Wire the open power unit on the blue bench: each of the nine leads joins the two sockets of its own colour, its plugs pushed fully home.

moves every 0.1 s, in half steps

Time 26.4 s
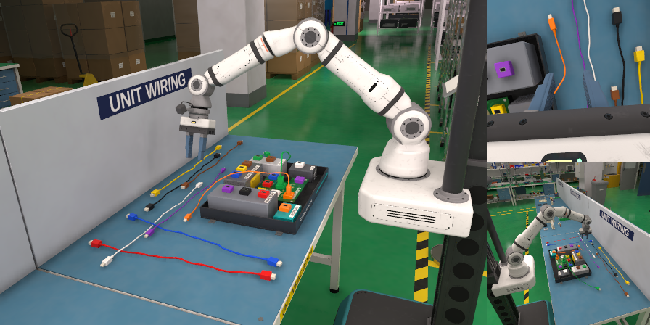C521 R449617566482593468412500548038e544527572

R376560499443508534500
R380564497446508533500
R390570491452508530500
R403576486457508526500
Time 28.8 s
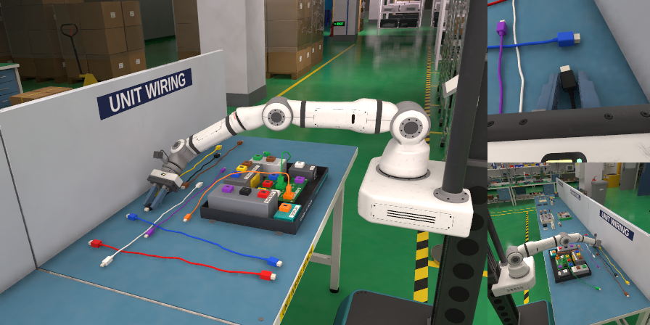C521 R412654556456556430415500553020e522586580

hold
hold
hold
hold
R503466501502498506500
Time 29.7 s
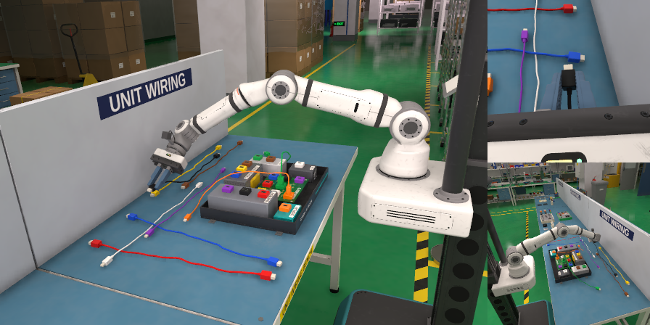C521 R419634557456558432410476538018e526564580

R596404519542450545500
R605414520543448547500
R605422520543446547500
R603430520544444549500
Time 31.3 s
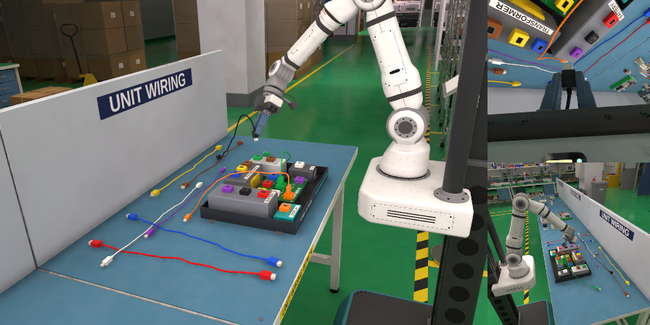C521 R505602579459577451550474417018e590497576

R616552556540442529500
R602574560533446523500
R586592558527446517500
R566610540518446512500
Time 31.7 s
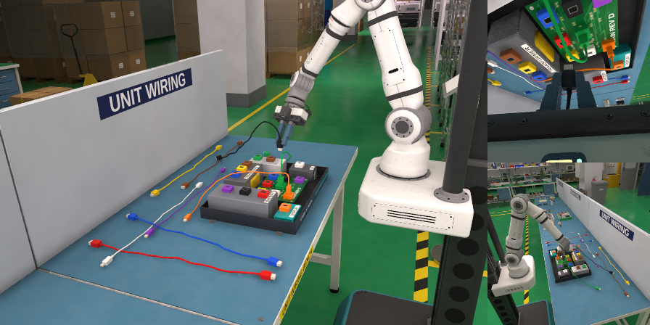C521 R525618591464581453579500439018e593497581

R547616520509448507500
R524600496503460501500
R506576482498474496500
R498540484498488494500
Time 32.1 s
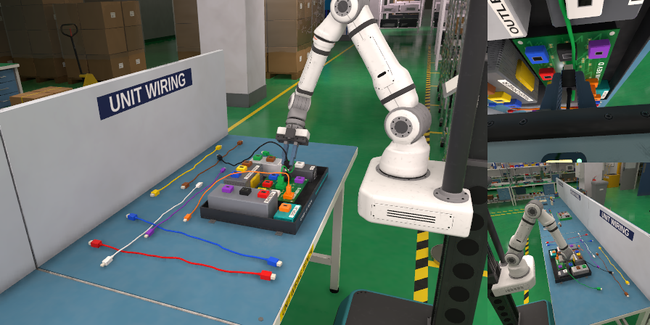C521 R529636589476581447592501461018e579506593

R497516493
R500500500500500500500
hold
hold
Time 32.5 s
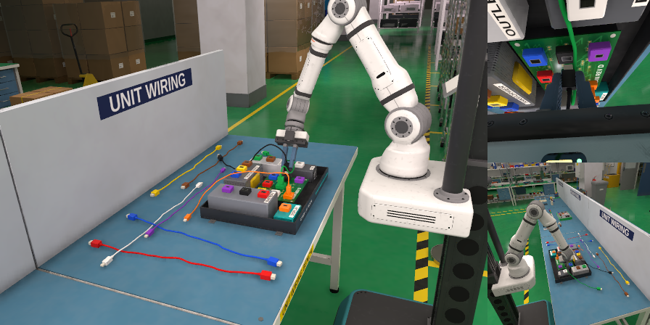C521 R529637589477581447592501461018e577507594

hold
R499508503
R499514503
R498520501
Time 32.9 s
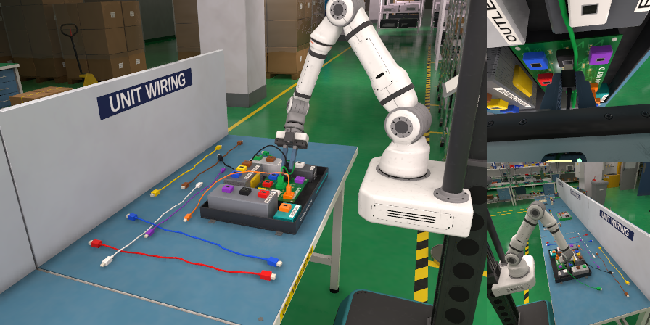C521 R529639590477581447592501461018e576508595

R500518500
R500518500
R501516502
R501512502
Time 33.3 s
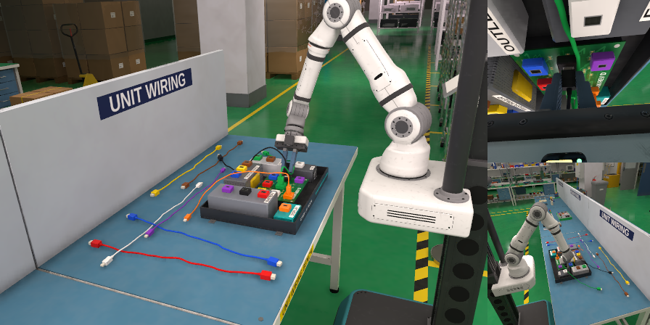C521 R529641590477581446592501461018e574510597

hold
hold
R500518500
R500524500
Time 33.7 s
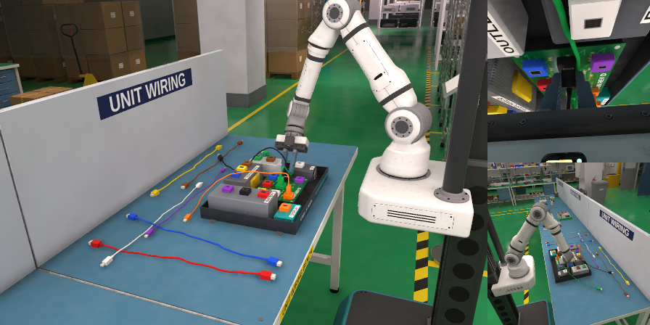C521 R529642590476581446592501461018e574511597

R500524500
R501516502
R501510502
R501504502
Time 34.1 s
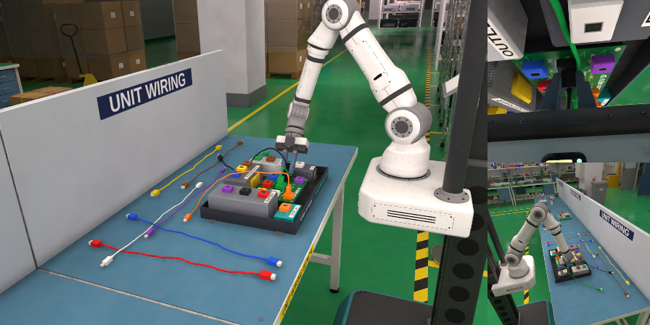C521 R529643589476580446592501461018e573511598

R501502502
hold
hold
R500500500500500500500
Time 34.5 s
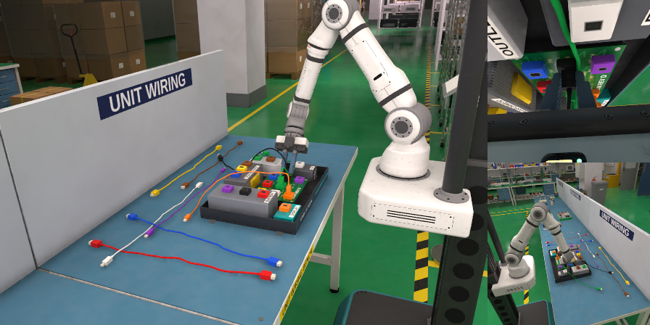C521 R529643589477581446592501461018e573511597

hold
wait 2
R500500500500500500512
hold
hold
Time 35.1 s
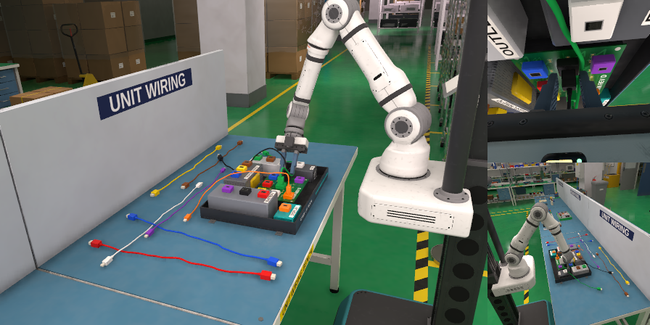C521 R529643589477581446592501461030e573511597

hold
R503490507501504502500
R507466523503514503500
R508434536503530503500
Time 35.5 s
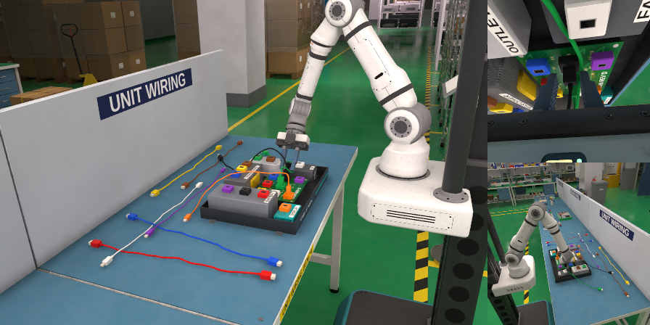C521 R529638592472581449589502455030e576509597

R505402539497550497500
R492386529489566489508
R470380506481570484500
R447394481475564480500
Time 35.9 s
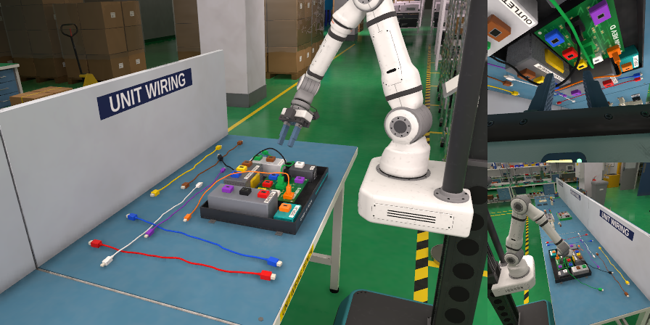C521 R526616596457580457562491422038e594498585

R422424458466556475500
R404454446459552469500
R395478439457550464500
R397488438455550458500
